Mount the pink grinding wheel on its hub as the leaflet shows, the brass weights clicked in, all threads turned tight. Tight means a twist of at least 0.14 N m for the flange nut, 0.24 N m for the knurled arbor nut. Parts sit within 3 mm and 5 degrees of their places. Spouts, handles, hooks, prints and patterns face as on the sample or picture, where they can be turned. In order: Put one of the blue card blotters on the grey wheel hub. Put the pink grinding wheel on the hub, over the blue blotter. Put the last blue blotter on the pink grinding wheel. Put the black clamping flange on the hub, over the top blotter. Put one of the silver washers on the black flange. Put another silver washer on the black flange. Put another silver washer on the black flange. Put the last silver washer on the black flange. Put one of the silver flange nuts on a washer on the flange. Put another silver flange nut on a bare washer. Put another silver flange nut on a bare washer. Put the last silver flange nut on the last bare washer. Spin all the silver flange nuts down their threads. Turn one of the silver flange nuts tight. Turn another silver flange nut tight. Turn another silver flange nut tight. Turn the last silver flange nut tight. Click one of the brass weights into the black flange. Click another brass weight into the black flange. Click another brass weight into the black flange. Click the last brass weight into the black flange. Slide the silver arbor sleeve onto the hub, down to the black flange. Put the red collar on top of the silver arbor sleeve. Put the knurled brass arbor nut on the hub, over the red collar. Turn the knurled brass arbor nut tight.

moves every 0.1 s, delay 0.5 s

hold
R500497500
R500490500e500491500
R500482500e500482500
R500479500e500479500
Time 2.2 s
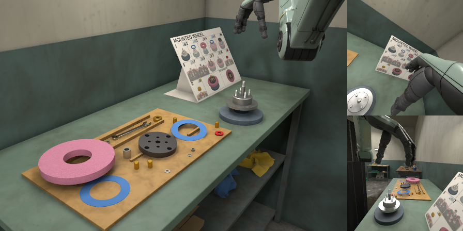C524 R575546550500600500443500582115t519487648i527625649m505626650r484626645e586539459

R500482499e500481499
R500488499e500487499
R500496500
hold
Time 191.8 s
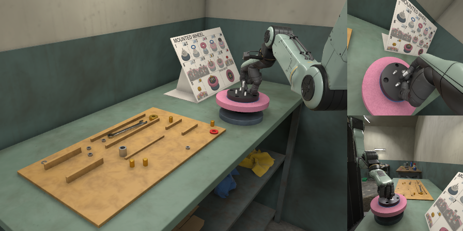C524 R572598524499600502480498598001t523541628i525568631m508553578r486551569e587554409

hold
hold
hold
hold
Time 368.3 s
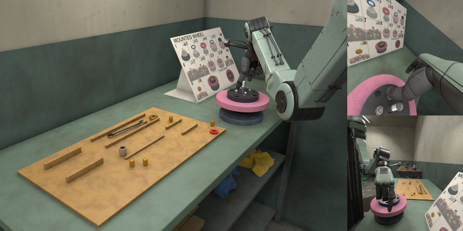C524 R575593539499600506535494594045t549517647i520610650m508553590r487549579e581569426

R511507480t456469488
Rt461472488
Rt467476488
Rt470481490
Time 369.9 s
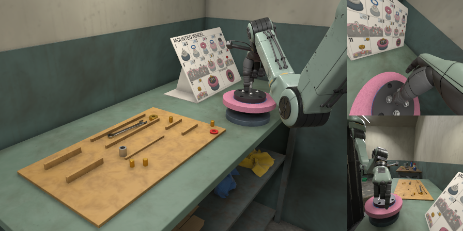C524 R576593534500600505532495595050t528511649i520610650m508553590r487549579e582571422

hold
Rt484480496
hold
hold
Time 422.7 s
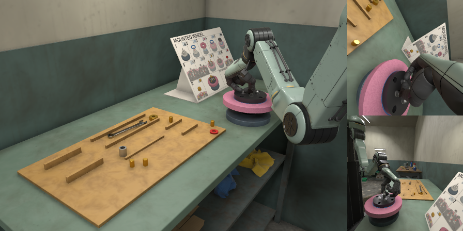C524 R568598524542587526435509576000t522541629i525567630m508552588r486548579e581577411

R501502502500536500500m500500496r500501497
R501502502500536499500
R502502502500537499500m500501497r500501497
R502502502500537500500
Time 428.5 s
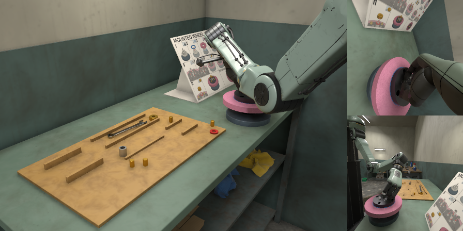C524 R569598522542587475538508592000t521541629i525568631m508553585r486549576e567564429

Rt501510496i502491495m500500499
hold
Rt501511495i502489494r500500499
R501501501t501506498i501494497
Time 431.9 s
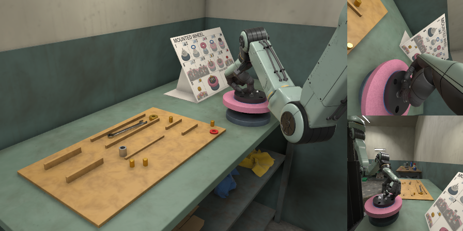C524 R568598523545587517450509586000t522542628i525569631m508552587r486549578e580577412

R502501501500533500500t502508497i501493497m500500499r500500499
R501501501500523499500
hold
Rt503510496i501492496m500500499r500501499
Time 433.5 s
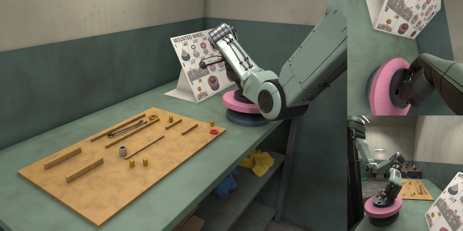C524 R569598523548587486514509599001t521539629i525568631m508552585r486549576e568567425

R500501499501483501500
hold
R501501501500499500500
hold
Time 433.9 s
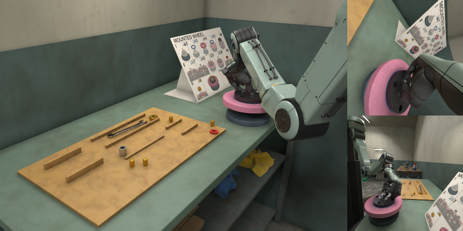C524 R569598523547587513458509590006t521537629i525572630m508552585r486549576e577575414

Ri500500501
Rt500499501
hold
Ri501500500
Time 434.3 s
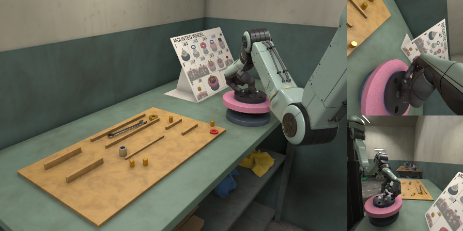C524 R568598523543587523440508580005t521538628i524573631m508552585r486549576e580577411

Rt500499501
Ri501499500
Rt501500501i499499500m500500504r500500504
Rt501504500i499496500
Rt501505500i500495500
Rt501505500i500495500
Rt501504500i500500499
Rt501503498i501496498r500500499
Rm500500498r500500498
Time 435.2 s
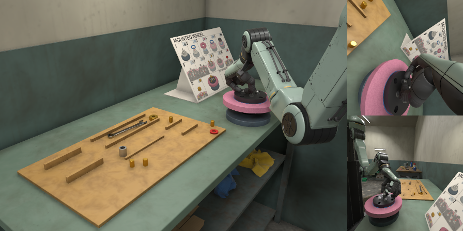C524 R568598523543587523440509580005t521538629i525572631m508552586r486548577e580577411

hold
Rm500500498r500500498
hold
Rm500500499
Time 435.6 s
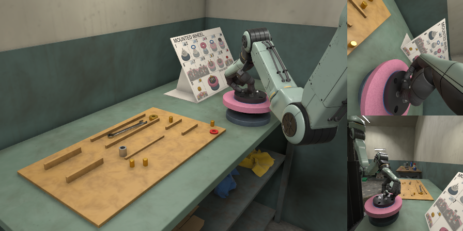C524 R568598523543587523440509580000t522542629i524569631m508552589r486549580e580577411

hold
hold
Rt501504498i501495498m500500499r500500499
Rt501506498i501493497
hold
Rt501507497i501492496m500500499r500500499
hold
Rt502508496i502491495m500500498r500501499
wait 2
Rt502510496i502490495r500500499
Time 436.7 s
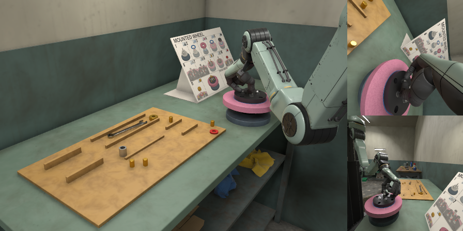C524 R568598523543587523440508580000t522542629i524569631m508553585r486549576e580577411

hold
Rt502511495i502488494m500500499
hold
Rt502512494i502487493r500500499
hold
Rt502513493i502486492
hold
Rt502514493i503485492m500500499
hold
Rt502515492i503484491r500500499
hold
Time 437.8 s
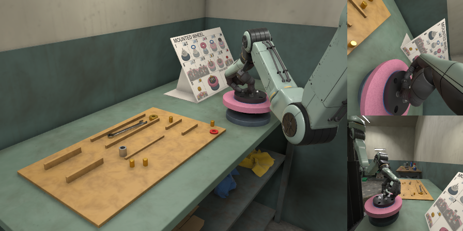C524 R568598523543587523440508580000t522542629i524569631m508553583r486549573e580577411

Rt502517491i502483490m500500499
hold
Rt503519489i498484490r500501499
hold
Ri504482488m500500499
hold
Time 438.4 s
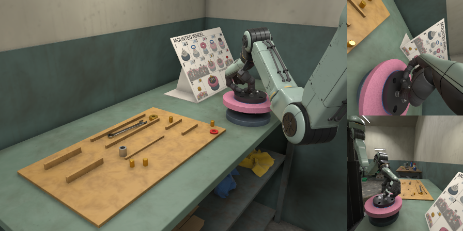C524 R569597524543587524440508580000t523542629i530568631m508553582r487549573e581577411

Rt505519489i504481488
hold
R501501500500504500500t505521488i504480487r500500499
R501502501500517500500
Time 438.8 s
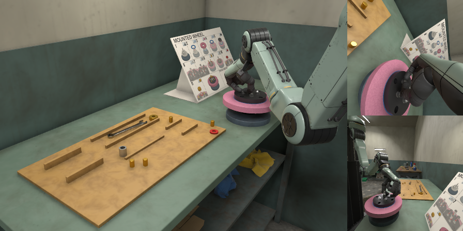C524 R568598523543587523440508580000t521543629i524569631m508553581r486550572e580577411

R502502502500529500500t505522487i504479486m500501499
R502503502500534500500
R502503503500536499500
R502502503500537499500t505523486i504478485m500500499r500500499
R503502503500536500500
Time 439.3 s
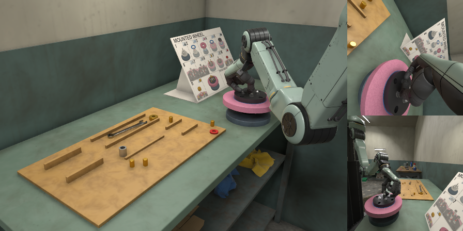C524 R568598523544587522442508581000t521543629i525569631m508553580r486550571e580577411

R503502502500524500500t506525484i505477484
hold
Rt507527483m500500499r500501499
hold
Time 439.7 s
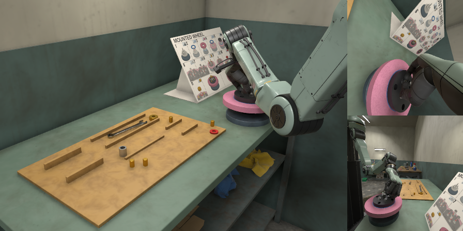C524 R569598523549587499487509599000t521542629i525568631m508553579r486550571e573573418

R500500500500500500500t507528482i505477483
hold
Rt507528481i506476482
R500501501
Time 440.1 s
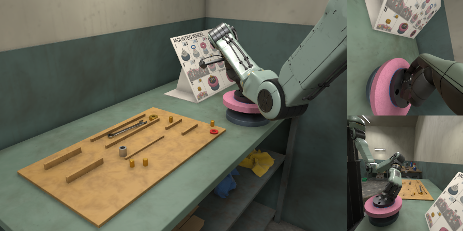C524 R569598522545587481522509597000t520541629i525568631m508553579r487550570e568567426

Rt507529480i506475481m500500499
R500500500
hold
Rt507530479i507473480r500500499
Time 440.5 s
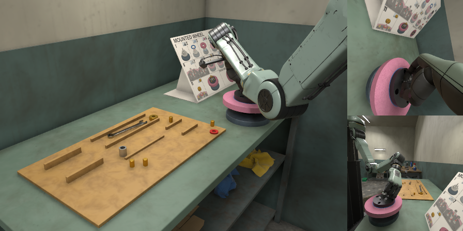C524 R569598522545587481522509597000t521542629i525568631m508553578r486551569e568567426

hold
Rt504521487i504481487
R501502501t501505497i501495497r500500501
R501503501501495499500t500499500i500501500r500500501
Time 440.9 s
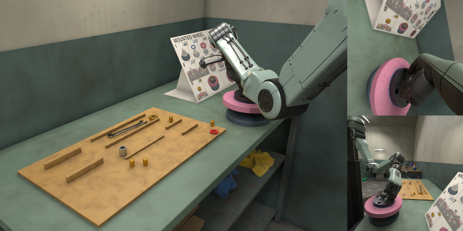C524 R569598522545587481522509597000t521542629i524568631m508553577r486551569e568567426

R500503501500479499500
R499503500500465500500t500499500i500502500
R500502499500462500500t500499500
R501501498500463500500t500497499i499505500
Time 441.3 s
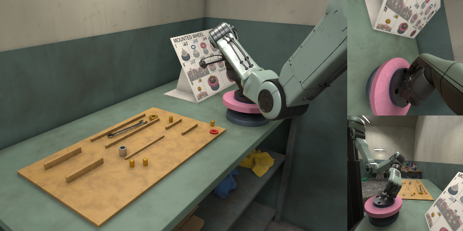C524 R569598522545587481522509597000t522542629i524568631m508553577r486551568e568567426

R501501499500464500500t500495500i499506500
R500501499500465501500t500497500i499506500
R500501499500475501500t500500501i499504501
R502501499500489500500i500501501
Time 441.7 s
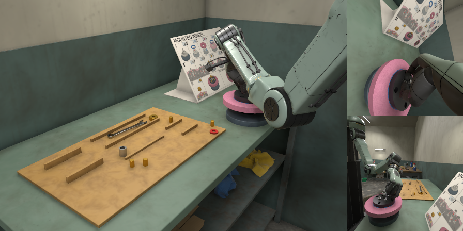C524 R568598523549587496493509599002t521540629i524568631m508553577r486551569e572572419

Rt500500501i500498500
R501502501
hold
hold
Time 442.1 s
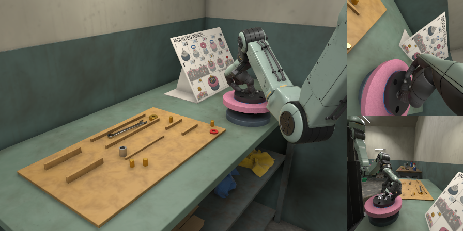C524 R568598524546587519447509585007t521537629i524573630m508553577r486551569e580577412

Rt501499500
hold
hold
Rt501501501i500497500m500499513r500497511
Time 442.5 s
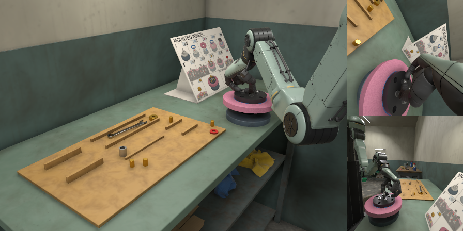C524 R568598524542587526434509575006t521538629i524574631m508553577r486551569e581577411

Rt501504501i501495500
Rt501505500i501495500
Ri501494500
Rt500499500i500495500
Rt501503498i501496498m500500499r500500499
Rm500500498r500500498
hold
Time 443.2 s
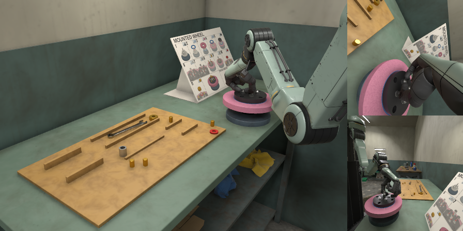C524 R568598524542587526434509575003t521539629i524571631m508552587r487548577e581577411

Ri500497498m500500498r500500498
hold
hold
hold
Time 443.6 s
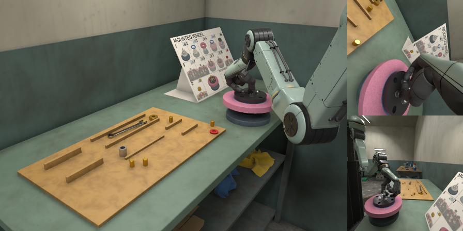C524 R568598524541587526434509575000t522540629i524567632m508552590r487548580e581577411

hold
Rt501504498i501496497m500500499r500501499
hold
hold
Rt501506498i501493497m500500499r500500499
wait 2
Rt502507497i502492496m500500499r500500499
Rt502508497i502491496
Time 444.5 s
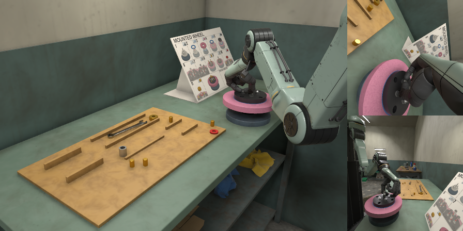C524 R568598524542587526434509575000t522541628i524568631m508552586r487549576e581577411

hold
Rt501510496i501490495m500500499
hold
Rt502511495i502489493m500500499r500500499
hold
Rt502512495i502488493m500500499
hold
Rt503513494i503487492m500500499
hold
Rt503514493i503485491m500500499r500501499
hold
Rt501515492i501484490
hold
Rt501517491m500500499r500500499
Ri502483489
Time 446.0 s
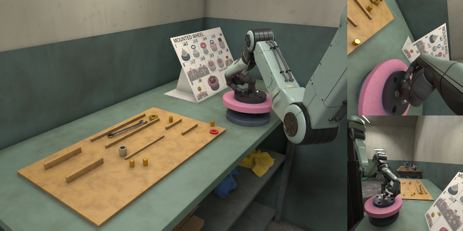C524 R568598524542587526434509575000t523541629i526568631m508553583r487549574e581577411

hold
Rt503518490i503482488
hold
hold
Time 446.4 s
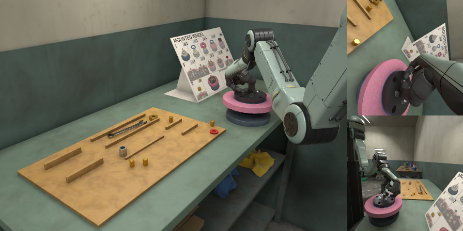C524 R568598524541587526434508575000t522541629i526568631m508553582r487550573e581577411

R501502500500510500500t504520489i504481487m500500499r500500499
R502502501500523500500
R502502501500530500500t504521489i504480487
R502502501500532500500t505522487i504479486m500501499
R502502501500532500500
R503502501501531500500t507523486r500501499
R502502500501522499500t508524485m500500499
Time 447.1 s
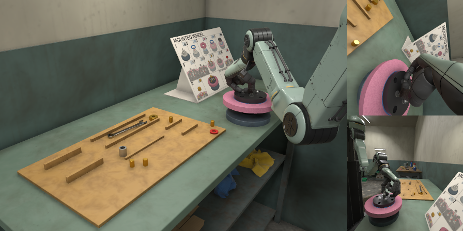C524 R568598524543587524439509579000t521541629i525568631m508553581r487550572e581577412

R501502500500509499500
R500502499t508525484i504480487
hold
Rt508526483i504479486r500500499
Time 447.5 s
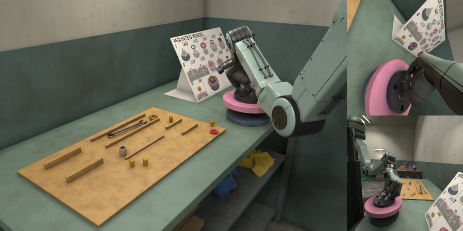C524 R569598523548588505475509596000t518541630i525567630m508553580r487550571e574574417

hold
Rt509527482i505478486m500500499
R500500500
Rt509528481i505477485
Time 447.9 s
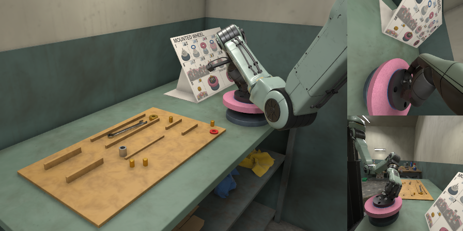C524 R569598523548587493500508600000t519541630i525566629m508553579r487551570e572571420

hold
Rt508529480i505477484m500500499r500500499
R500500500
Rt508530479i505476483
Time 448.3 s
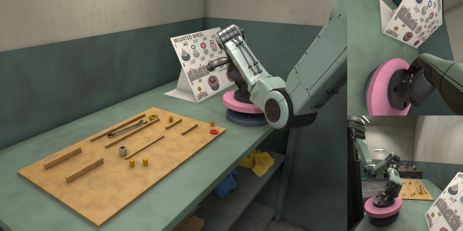C524 R569598523548587493500508600000t519541630i525566630m508553579r487551569e572571420

Rt508530478
Rt509531477i506475482
Rt506523485i504481488
R499502500t502507496i501494497
R499503499500496500500t500499500i501500500
R498503499500484500500i500501500
R498503499500476500500t500498500i500501500
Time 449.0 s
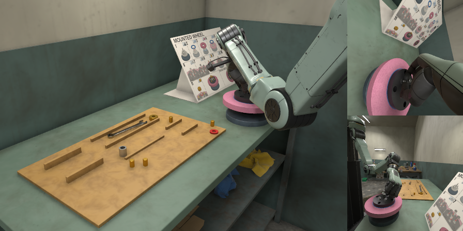C524 R570598523548587493500508600000t520541630i525566630m508553577r487551568e572571420

R500502498500483500500i500501500
Rt501496500i500503499
Rt501496500i499506500m500499504r500499504
Rt502499499i499507500m500500507r500499506
Ri498507501m500499509r500498508
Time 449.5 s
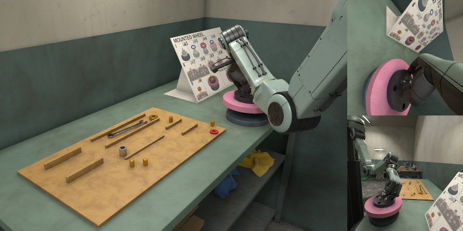C524 R569598523549587498489508599000t520541630i525567631m508553577r487551568e573573418

Rt501502499i499505501m499500507r500499506
R500501501i499503501m499500505r500499505
hold
Ri499501501m500500502
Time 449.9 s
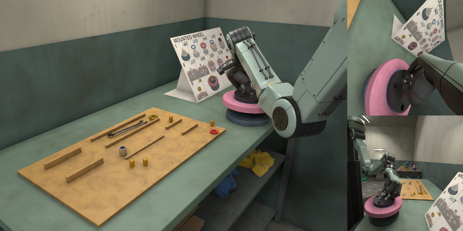C524 R569598523548587505475508596006t521537630i525571630m508553579r487550571e575575415

hold
Ri499500501
hold
R500501500500496500500i499499501
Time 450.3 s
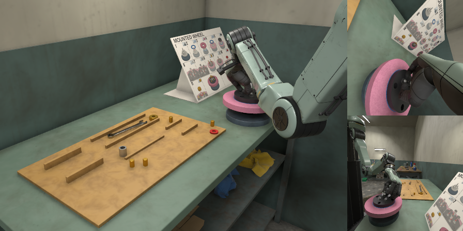C524 R569598523548587506475508596006t522538629i524576630m508552587r487549578e575575415

R499501499499485499500
R498501499499475499500i499499501
R499501499500471500500
R500501498500474500500
R501501499500485500500i500499501
hold
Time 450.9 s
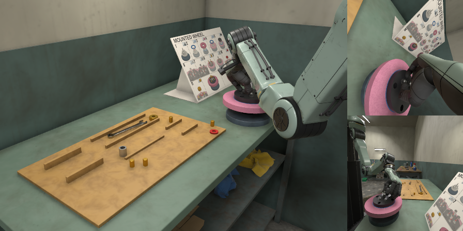C524 R569598523548587507472508596006t522539628i524575630m508552589r487548579e576575415

Ri500499500
hold
Rt500501500i500497499
Rt500504500i501494499
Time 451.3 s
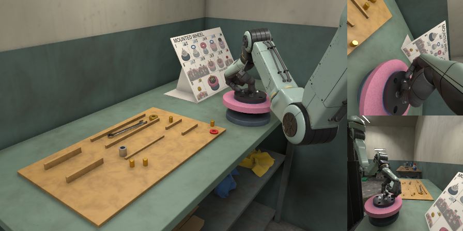C524 R568598523542587526436509576005t522539628i524574631m508552589r487548579e581577411

hold
Rt501504501i501495500
Rt501498500i501495500
Rt501502499i501496498m500500499r500500499
Rt501502498m500500498
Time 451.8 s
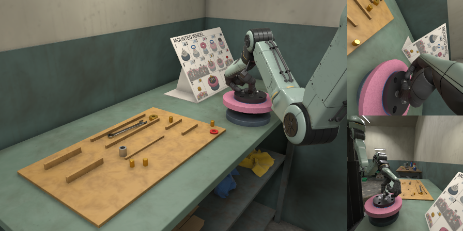C524 R568598524542587526435509575004t522539628i524573631m508552589r487548579e581577411

Rt500506498i500495497r500500498
Rm500500498r500500498
Rt501506498i501494497m500500498
Rt501506498r500500498
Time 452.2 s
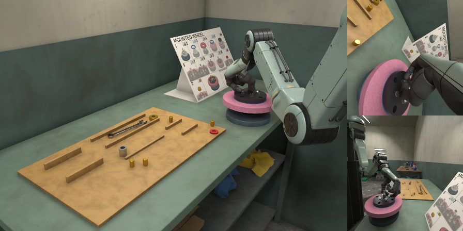C524 R568598523542587526435509575000t522541629i525568632m508552589r487548579e581577411

hold
Rt501507497i501492496m500500499
hold
Rt501508496m500500499r500501499
Rt502509496i502491495m500500499
hold
Rt501510496i502489494m500500499
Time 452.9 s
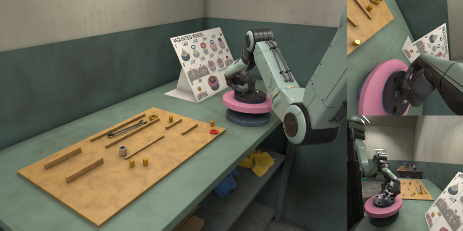C524 R568598524542587526435509575000t522541628i525568631m508552586r487548576e581577411

hold
Rt501511495i502488493m500500499r500500499
hold
Rt502512495i503487493
Rt502513494i503487492m500500499
hold
Rt501514493i501486491r500500499
hold
Rt502515493i502484491m500500499
hold
Rt503516492i503483490
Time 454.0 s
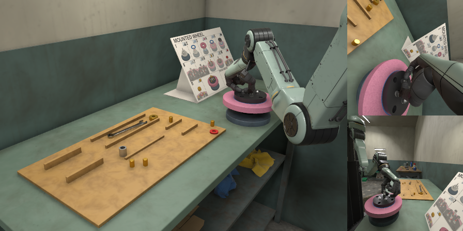C524 R568598524542587526435508575000t523542629i526568631m508552583r487549574e581577411

hold
Rt502518490i500483489r500500499
hold
Rt505519489i504482488m500501499
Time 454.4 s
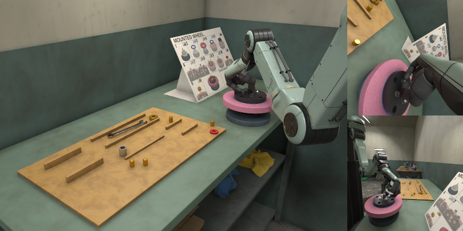C524 R568598524542587526435508575000t522542629i525568631m508552582r487549573e581577411

hold
hold
Rt505520488i504481487m500500499r500501499
R501502500500501500500
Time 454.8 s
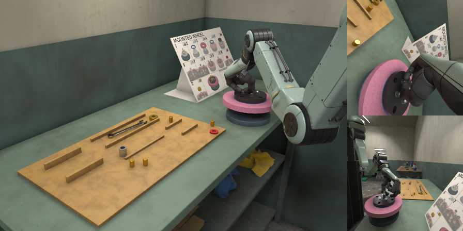C524 R568598524542587526435508575000t520542629i525568631m508552582r487549573e581577411

R501502501500512500500t505521487i504480486
R501502501499526500500
R501502501500523500500t506523487i504479486m500500499
hold
R501502500500503500500t508525485i504479486r500500499
